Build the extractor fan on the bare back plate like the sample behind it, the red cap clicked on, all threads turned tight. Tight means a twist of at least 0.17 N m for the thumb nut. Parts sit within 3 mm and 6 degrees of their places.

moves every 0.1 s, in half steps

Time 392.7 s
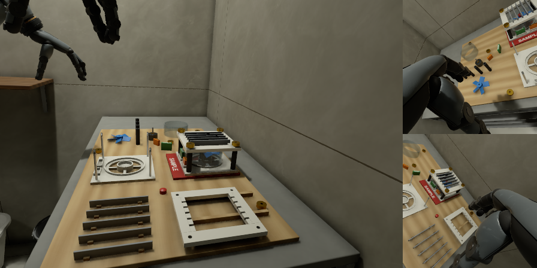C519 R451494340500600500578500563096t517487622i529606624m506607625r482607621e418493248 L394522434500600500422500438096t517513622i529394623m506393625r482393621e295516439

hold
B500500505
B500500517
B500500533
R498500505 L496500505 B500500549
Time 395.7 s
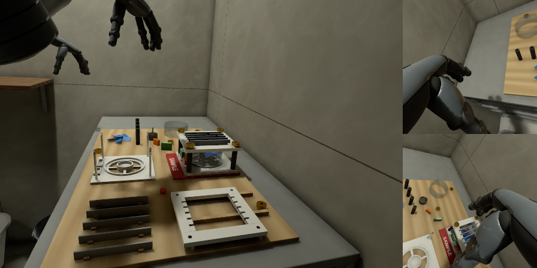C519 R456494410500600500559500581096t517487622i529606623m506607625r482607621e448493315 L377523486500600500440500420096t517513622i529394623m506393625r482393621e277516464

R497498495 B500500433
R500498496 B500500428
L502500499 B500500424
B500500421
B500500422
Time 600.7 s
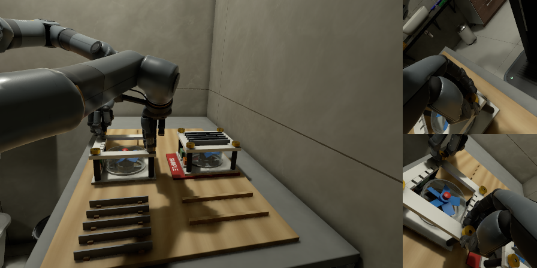C519 R470559397500600500477500597017t517532623i525565624m506566624r487542557e449518291 L427561423500600500512501599015t517469623i525438624m506436624r487458557e356489484

R500498500499572498500e484530472 L500498500500572500500r500498499
R500500500499596498500t500509497i500495499m500494498r500501499e477548478 L501500497503596501500t500491498i500504499m500506498
R500498500501604497500t501510497i500494499 L501500497503604501500i500504499
R502498499501608497500t500505499i500497500m500497499 L501498497501608502500t500495499i500502500m500502499r500501500
R502498499501606497500t500499500i500500499m500501500r500499501 L501498497501606502500t500499500i500499500m500499500
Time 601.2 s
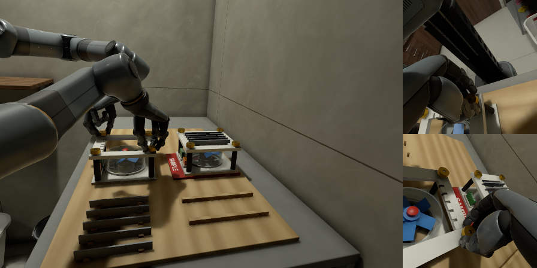C519 R470559398500600500564500577017t517532623i525565625m506566624r486543556e445528289 L427560423500600500587500550017t517471624i525438625m506436624r486457556e377500480

R502498499501580497500t500499500i500501500 L499500498502580499500t500500499m500498500e552510478
R500498500501538497500t500498500i500502500m500502500 L499500498502538499500t500500499i500498500m500498500
R500498500500482500500i500502500 L496498497500482500500t500501499i500498500m500497500
R499498498499430503500m500501500 L496496497500430500500t500502500i500497500m500497500
R499496498499400503500m500499500 L497498499500400500500m500498500
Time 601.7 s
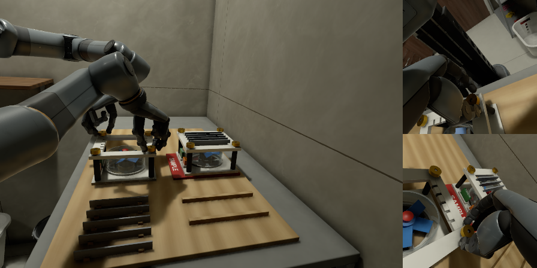C519 R470559397500600499558501581022t517530623i525568624m506569624r487542557e445529291 L427560422500600500582500557023t517473623i525435625m506433624r487458556e379500479

R499496498501390502500t500499500i500501500m500499500r500500502 L498500501500392500500i500501500r500501503
R500498500503392501500t500503500i500501500m500495500r500498509 L498500501500392500500t500495500i500504500m500504500r500502511e416458520
R501498502503392501500m500500501 L497502499498392501500
R498496501504418503500m500501500r500499507 L497502499497418499500i500505500m500504500
R498496501504462503500t500501500m500498499 L500500500499462498500t500500499i500501500m500499500
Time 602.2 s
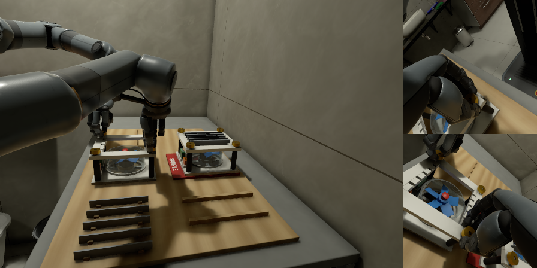C519 R470559397500600500475500597022t517530624i526569624m506568625r487540566e449519291 L427560422499600500510500600018t516471624i525438625m506434625r487460567e357490484

Rt501507498i500497500m500495498r500500499 Lt501494499i500502499m500503499r500500499
Rt501513496i500494499m500492498r500500497 Lt502488497i500504498m500506498r500500497
R501498502500500500500t501508498i500497500m500495499 Lt501489497
R499498503500522500500t500506498m500497499r500500497 L500500500500522500500t501488497i500505499m500506498r500500497
R499500503499564498500t500508498m500496499r500500497 L500500500500564500500t501488496i500506498r500500497
